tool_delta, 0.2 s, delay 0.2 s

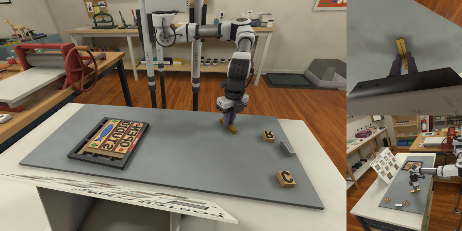R 208 427 524, 0 100 0, 91 0 41, 15. Base. Camera 469, -2 59 81, 100 4 0

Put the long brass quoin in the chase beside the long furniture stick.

R500500486500500500493
